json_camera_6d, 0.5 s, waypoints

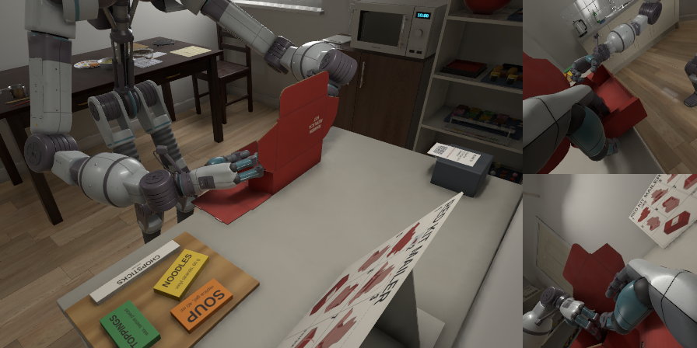R -27 -46 947, 69 -41 59, 70 19 -69, 34, tips 22 30 153, 29 85 155, 6 85 154. L 128 -85 1097, 4 82 57, 73 -41 55, 37, tips 22 -32 152, 30 -91 154, 6 -89 154. Base. Camera 565, -2 -84 -54
{"right": {"position": [-0.027, -0.046, 0.947], "rotation": [-0.169, -0.891, -0.421, 0.703, 0.190, -0.685], "gripper": 0.034, "thumb": [0.022, 0.030, 0.153], "index": [0.029, 0.085, 0.155], "middle": [0.006, 0.085, 0.154]}, "left": {"position": [0.128, -0.085, 1.097], "rotation": [-0.683, -0.393, 0.616, 0.729, -0.413, 0.545], "gripper": 0.037, "thumb": [0.022, -0.032, 0.152], "index": [0.030, -0.091, 0.154], "middle": [0.006, -0.089, 0.154]}, "base": [0.000, 0.000, 0.000]}

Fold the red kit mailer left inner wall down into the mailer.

{"right": {"position": [-0.024, -0.035, 0.952], "rotation": [-0.153, -0.882, -0.445, 0.710, 0.215, -0.671], "gripper": 0.036, "thumb": [0.015, 0.030, 0.153], "index": [0.029, 0.085, 0.155], "middle": [0.003, 0.088, 0.155]}, "left": {"position": [0.134, -0.088, 1.096], "rotation": [-0.683, -0.393, 0.616, 0.729, -0.413, 0.545], "gripper": 0.030, "thumb": [0.022, -0.035, 0.152], "index": [0.030, -0.086, 0.155], "middle": [0.006, -0.086, 0.154]}, "base": [0.000, 0.000, 0.000]}
